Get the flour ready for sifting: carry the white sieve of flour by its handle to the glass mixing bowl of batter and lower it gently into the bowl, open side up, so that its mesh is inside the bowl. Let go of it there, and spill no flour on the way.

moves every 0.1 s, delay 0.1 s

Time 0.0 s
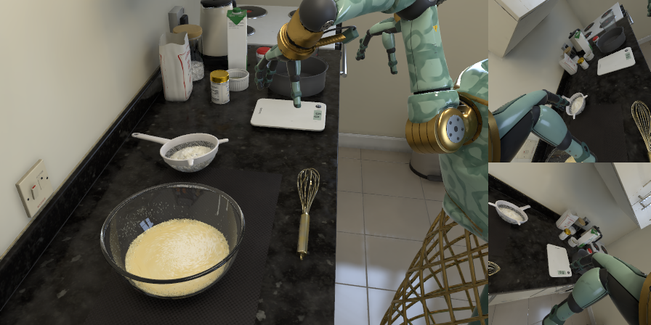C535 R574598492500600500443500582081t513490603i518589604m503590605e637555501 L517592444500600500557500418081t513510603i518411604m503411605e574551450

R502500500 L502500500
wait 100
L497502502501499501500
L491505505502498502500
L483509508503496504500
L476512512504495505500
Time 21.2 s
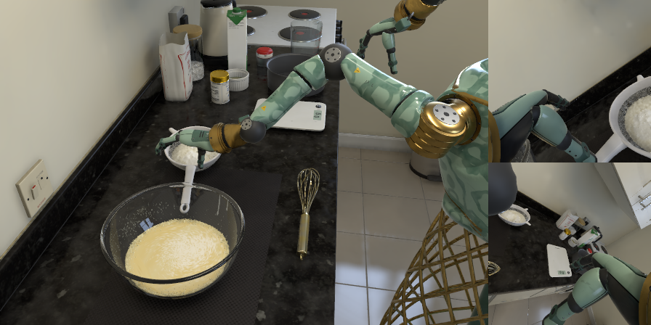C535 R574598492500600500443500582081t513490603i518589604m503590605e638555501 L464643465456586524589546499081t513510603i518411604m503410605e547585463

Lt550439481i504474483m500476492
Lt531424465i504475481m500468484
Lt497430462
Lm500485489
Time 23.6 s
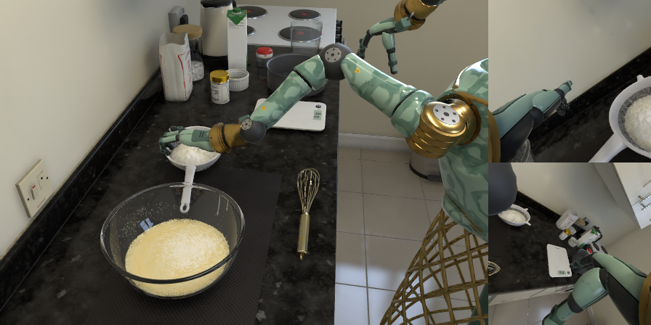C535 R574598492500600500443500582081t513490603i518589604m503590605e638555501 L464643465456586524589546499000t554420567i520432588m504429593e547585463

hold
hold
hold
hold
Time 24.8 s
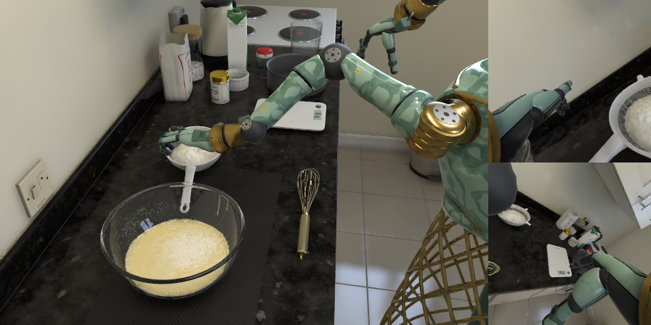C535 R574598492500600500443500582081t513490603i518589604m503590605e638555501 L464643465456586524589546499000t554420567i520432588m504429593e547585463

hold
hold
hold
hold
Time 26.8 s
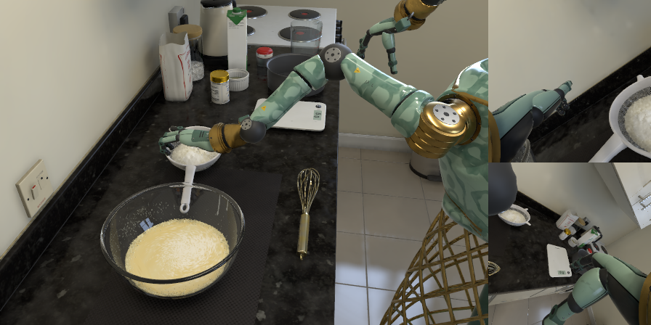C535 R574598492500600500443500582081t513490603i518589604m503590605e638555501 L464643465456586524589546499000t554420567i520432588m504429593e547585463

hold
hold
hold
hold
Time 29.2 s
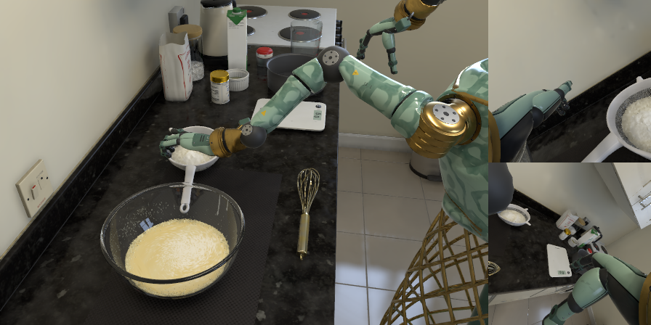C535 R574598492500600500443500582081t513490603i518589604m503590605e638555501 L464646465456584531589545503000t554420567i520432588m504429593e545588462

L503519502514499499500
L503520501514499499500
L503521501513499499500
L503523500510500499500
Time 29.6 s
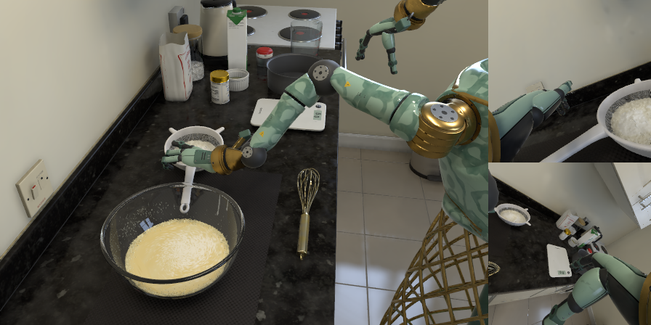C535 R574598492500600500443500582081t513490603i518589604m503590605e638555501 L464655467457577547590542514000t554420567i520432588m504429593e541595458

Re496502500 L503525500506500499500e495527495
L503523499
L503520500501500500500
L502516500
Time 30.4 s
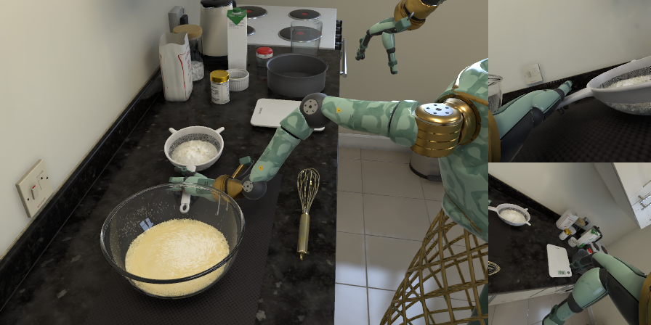C535 R574598492500600500443500582081t513490603i518589604m503590605e638555501 L465670467458574553590539517000t554420567i520432588m504429593e539608456

hold
hold
hold
hold
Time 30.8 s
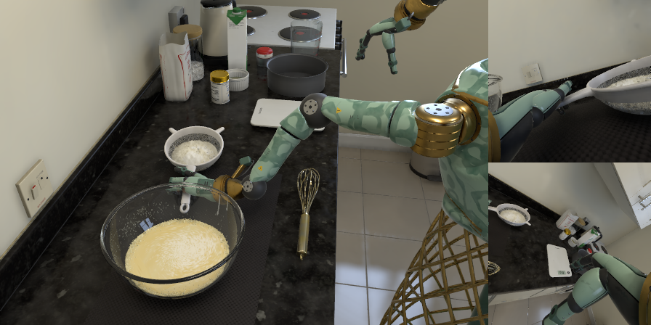C535 R574598492500600500443500582081t513490603i518589604m503590605e638555501 L465670467458574553590539517000t554420567i520432588m504429593e539608456

hold
hold
hold
hold
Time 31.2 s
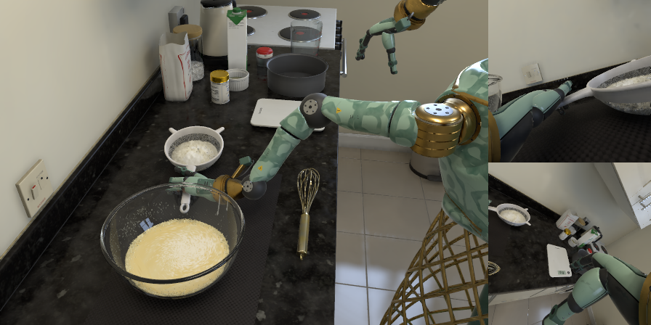C535 R574598492500600500443500582081t513490603i518589604m503590605e638555501 L465670467458574553590539517000t554420567i520432588m504429593e539608456

hold
hold
hold
hold
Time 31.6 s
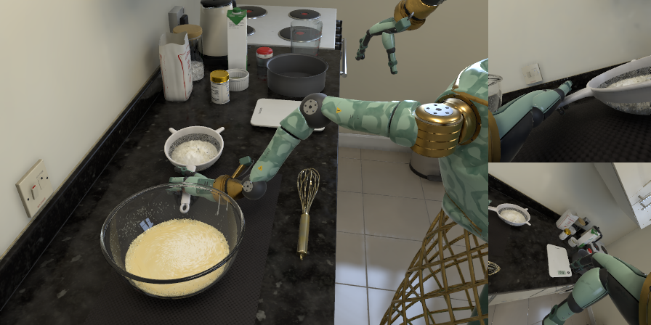C535 R574598492500600500443500582081t513490603i518589604m503590605e638555501 L465670467458574553590539517000t554420567i520432588m504429593e539608456

hold
hold
hold
hold
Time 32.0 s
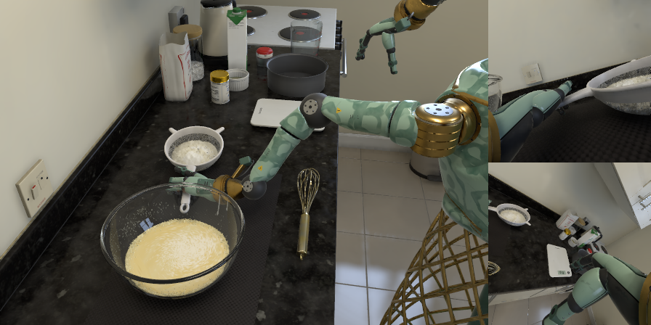C535 R574598492500600500443500582081t513490603i518589604m503590605e638555501 L465670467458574553590539517000t554420567i520432588m504429593e539608456

hold
hold
hold
hold
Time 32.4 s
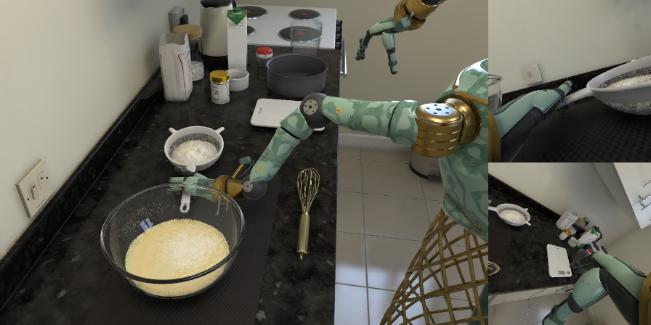C535 R574598492500600500443500582081t513490603i518589604m503590605e638555501 L465670467458574553590539517000t554420567i520432588m504429593e539608456

hold
hold
hold
hold
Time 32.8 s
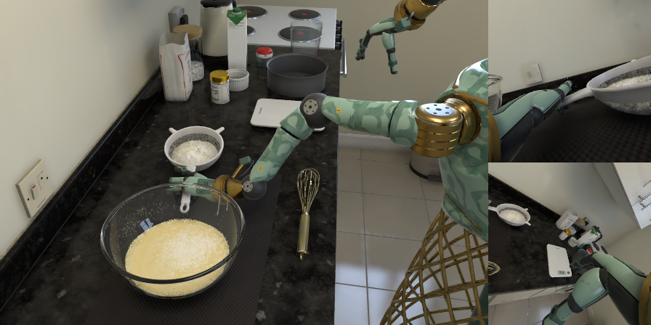C535 R574598492500600500443500582081t513490603i518589604m503590605e638555501 L465670467458574553590539517000t554420567i520432588m504429593e539608456

hold
hold
hold
hold
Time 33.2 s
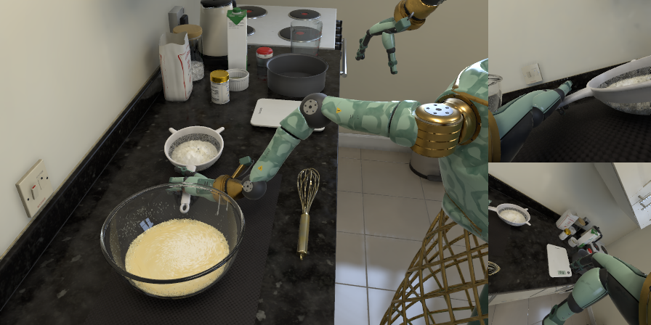C535 R574598492500600500443500582081t513490603i518589604m503590605e638555501 L465670467458574553590539517000t554420567i520432588m504429593e539608456

hold
hold
hold
hold
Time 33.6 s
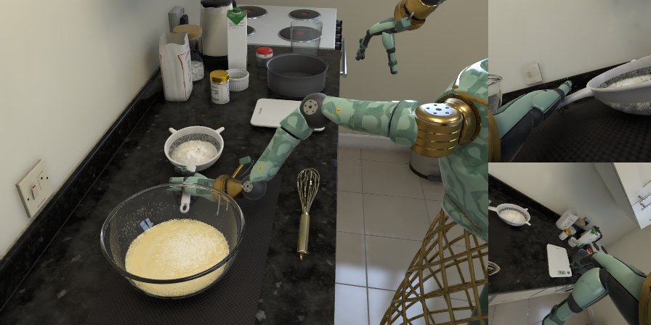C535 R574598492500600500443500582081t513490603i518589604m503590605e638555501 L465670467458574553590539517000t554420567i520432588m504429593e539608456

hold
hold
hold
hold
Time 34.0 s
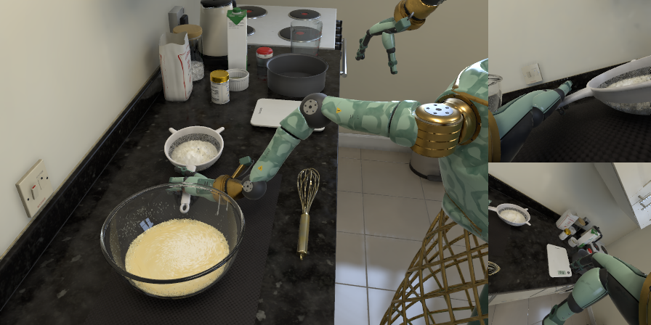C535 R574598492500600500443500582081t513490603i518589604m503590605e638555501 L465670467458574553590539517000t554420567i520432588m504429593e539608456

hold
hold
hold
hold
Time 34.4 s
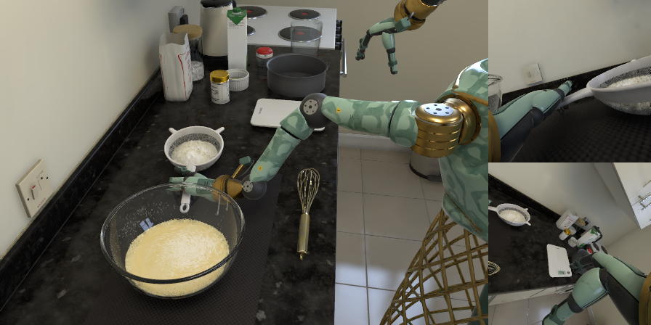C535 R574598492500600500443500582081t513490603i518589604m503590605e638555501 L465670467458574553590539517000t554420567i520432588m504429593e539608456

hold
hold
hold
hold
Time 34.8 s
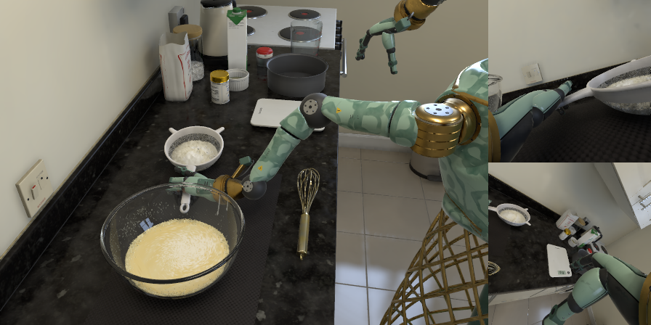C535 R574598492500600500443500582081t513490603i518589604m503590605e638555501 L465670467458574553590539517000t554420567i520432588m504429593e539608456

hold
hold
hold
hold
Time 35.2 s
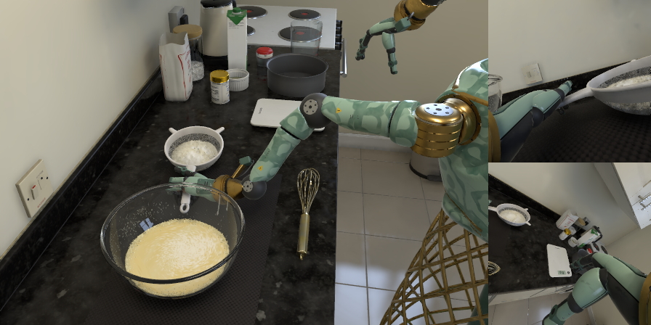C535 R574598492500600500443500582081t513490603i518589604m503590605e638555501 L465670467458574553590539517000t554420567i520432588m504429593e539608456

hold
hold
hold
hold
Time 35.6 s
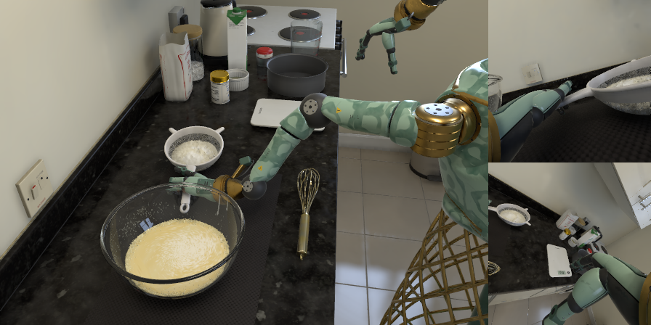C535 R574598492500600500443500582081t513490603i518589604m503590605e638555501 L465670467458574553590539517000t554420567i520432588m504429593e539608456

hold
hold
hold
hold
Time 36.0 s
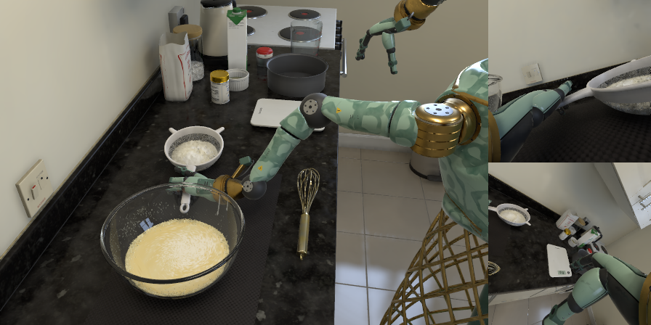C535 R574598492500600500443500582081t513490603i518589604m503590605e638555501 L465670467458574553590539517000t554420567i520432588m504429593e539608456

hold
hold
hold
hold
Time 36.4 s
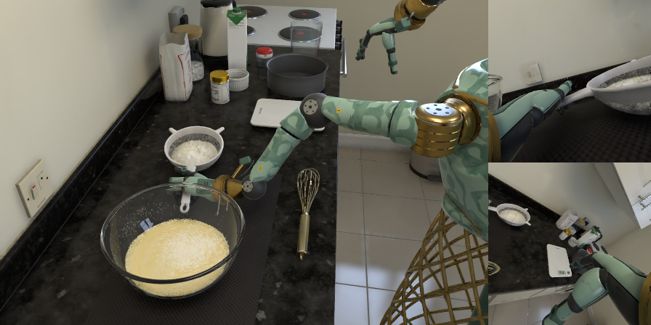C535 R574598492500600500443500582081t513490603i518589604m503590605e638555501 L465670467458574553590539517000t554420567i520432588m504429593e539608456

hold
Li500502499m500502499
Li499517487m500520486
Li499520483m500523481
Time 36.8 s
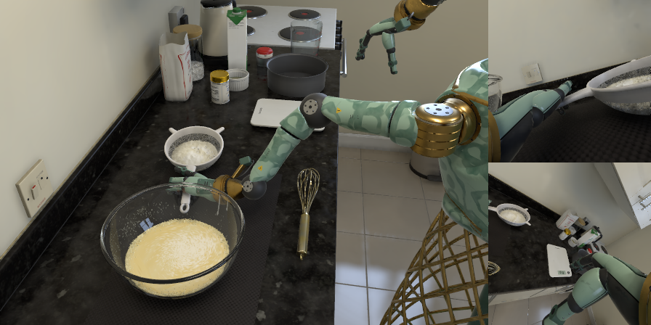C535 R574598492500600500443500582081t513490603i518589604m503590605e638555501 L465670467458574553590539517000t554420567i520434588m504431592e539608456

Li500517481m500519479
Li500509490m501509489
Li500501499m500501499
Lt498499500i500501498m500501498
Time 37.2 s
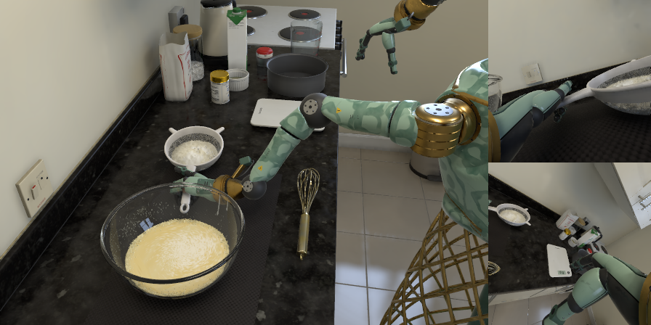C535 R574598492500600500443500582081t513490603i518589604m503590605e638555501 L465670467458574553590539517000t554420567i519454568m504453571e539608456

Lt497498500i500501497m500502497
Lt496498499
Lt496498499i500502495m500502495
Lm500502495
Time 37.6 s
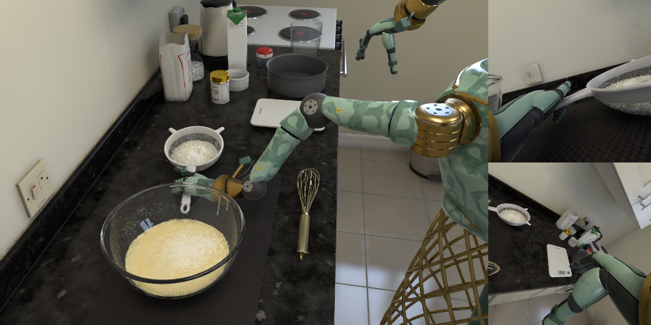C535 R574598492500600500443500582081t513490603i518589604m503590605e638555501 L465670467458574553590539517000t551418566i519455566m504455569e539608456

Lt497499499i500501496m500502495
Lt497499500i500501496m500501496
L502496501t497499500
L502492503499500500500t496499499
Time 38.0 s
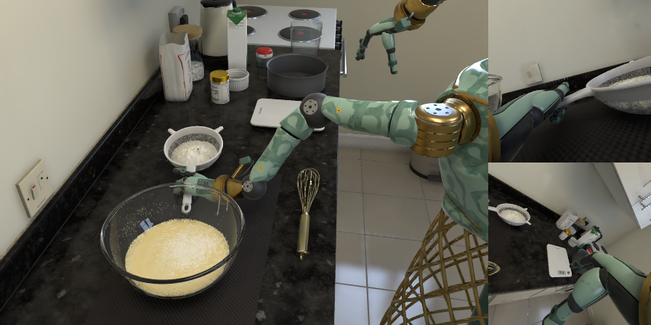C535 R574598492501600500443500582081t513490603i518589604m503590605e638555501 L465670467458574553590539517000t547417566i519457561m504457563e539608456

L502487505497500500500t498499499m500500499
L502484506496500501500
L502483507497500501500t502501501
L502482508497500500500t503501501i500500499
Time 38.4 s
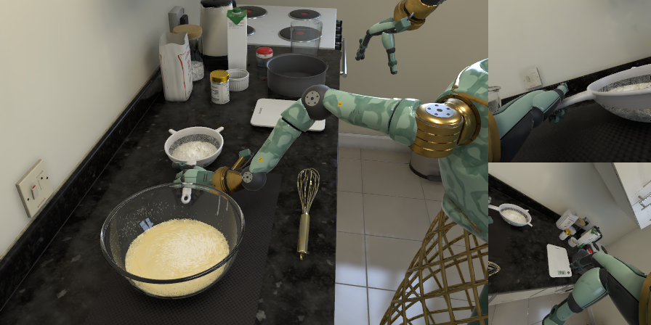C535 R574598492501600500443500582081t513490603i518589604m503590605e638555501 L464665469457576549590541515000t545416565i519458561m504457562e541602459

L502482507497500500500t504502501
L502482507498500500500
L502484506498500501500t503501501
L502487505
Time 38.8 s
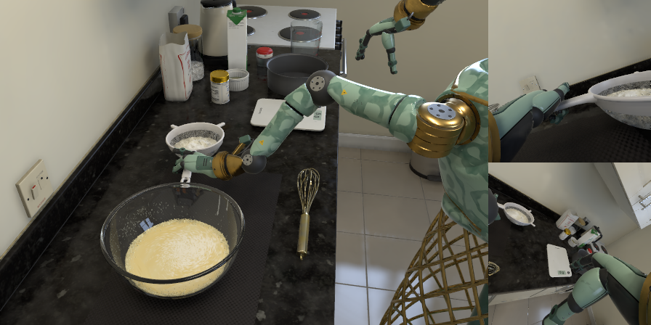C535 R574598492501600500443500582081t513490603i518589604m503590605e638555501 L464658473457578545590541513000t549417566i519458562m504457562e543596461

L502492502499500500500t502501500
L502496501t502501500
L502498500501500500500
hold
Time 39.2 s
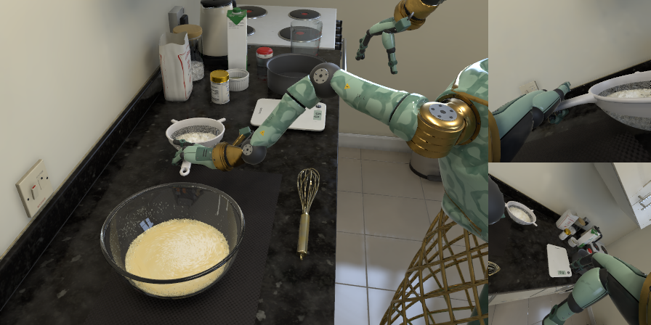C535 R574598492500600500443500582081t513490603i518589604m503590605e638555501 L464655474457579544590542512000t551418566i519458562m504457562e543595462

hold
Lt501501500
hold
hold
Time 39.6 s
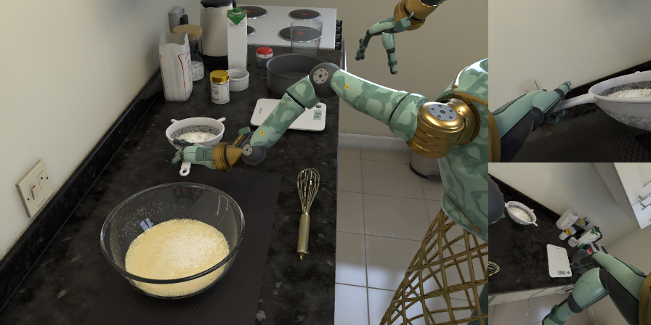C535 R574598492501600500443500582081t513490603i518589604m503590605e638555501 L464655474457579544590542513000t552419566i519458562m504457562e543595462

L502496499
L503492497t501500500
L503487493501499500500
L503481490e500488497
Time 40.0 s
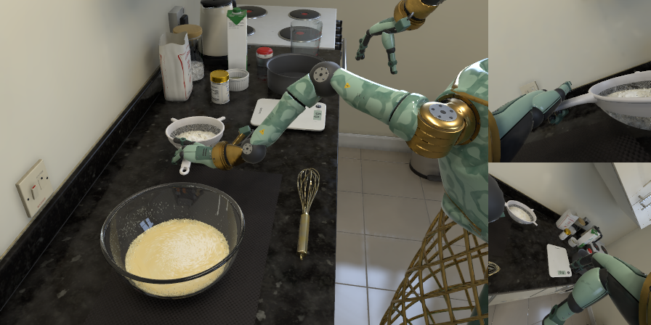C535 R574598492501600500443500582081t513490603i518589604m503590605e638555501 L464653473457579544590542513000t553419567i519458562m504457562e544592461

L502475488e500484495
L502470486502499500500
L503467482
L503466480
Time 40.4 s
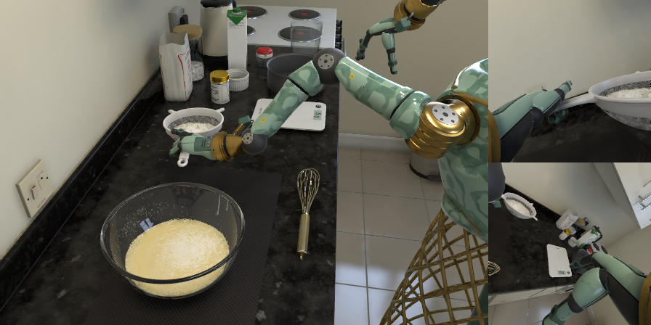C535 R574598492501600500443500582081t513490603i518589604m503590605e638555501 L464642467456578544590542515000t553419567i519458562m504457562e544581458

L503468475501499500500
L503472470
L502479465501499500500
L502486461500498500500
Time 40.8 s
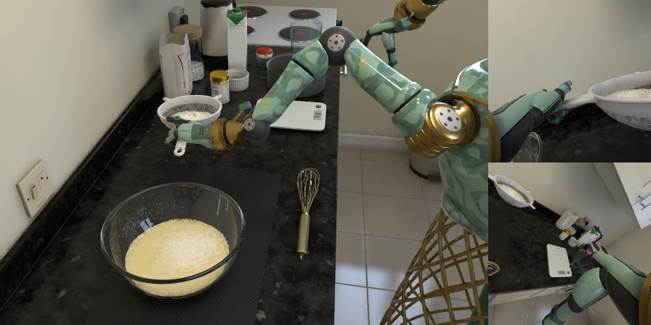C535 R574598492501600500443500582081t513490603i518589604m503590605e638555501 L465629455456578544590541516000t553419567i519458562m504457562e544570449

L503492458e492496481
L503496457499499500500e491500480
L503498457499498500500e490501476
L503498457499498500500e490502475
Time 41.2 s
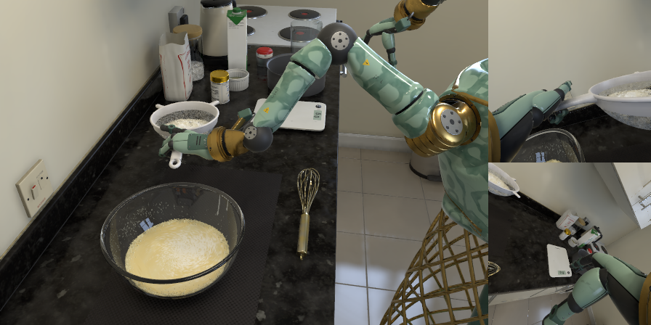C535 R574598492501600500443500582081t513490603i518589604m503590605e638555501 L465627437455579542589541517000t553419567i519458562m504457562e541568439

L503499457e490504475
L503499457499498501500e491505474
L503499457
L503498457499498500500
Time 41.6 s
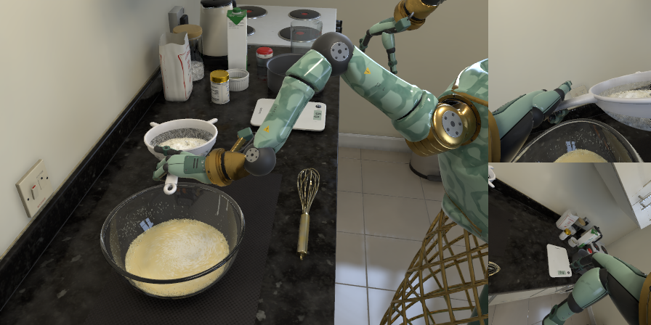C535 R574598492500600500443500582081t513490603i518589604m503590605e638555502 L465627418454580540589542518000t553419567i519458562m504457562e538569427

L503499457
L503500458499498500500
L503504462498498500500
L503510468
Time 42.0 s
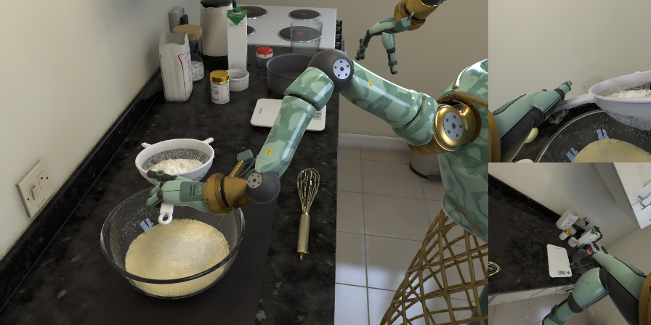C535 R574598492500600500443500582081t513490603i518589604m503590605e638555502 L465627399454581537589542519000t553419567i519458562m504457562e536573417

L503516477499499500500
L502518486498499500500
L502515493
L503511496499500500500
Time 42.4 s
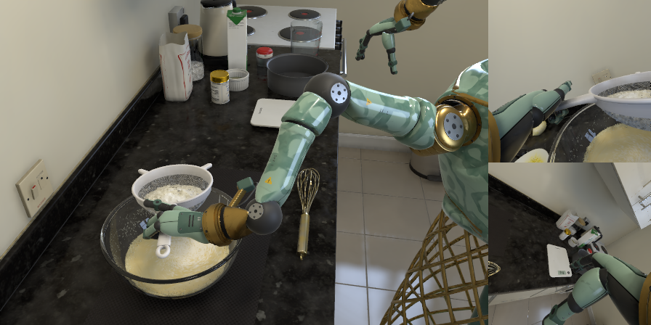C535 R574598492500600500443500582081t513490603i518589604m503590605e638555502 L465635390454582534589542519000t553419567i519458562m504457562e534579411

L503506498
hold
hold
hold
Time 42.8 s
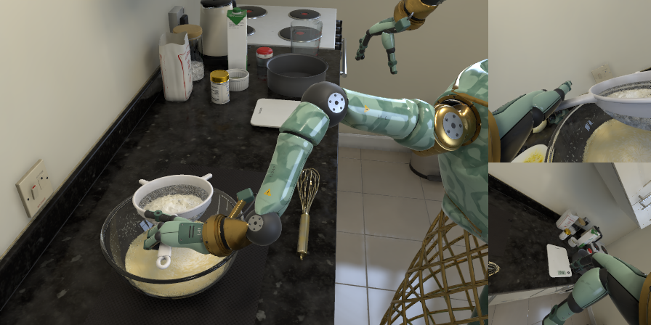C535 R574598492500600500443500582081t513490603i518589604m503590605e638555502 L465637389454582533589542518000t553419567i519458562m504457562e534580410

hold
L502499501
hold
L503499501
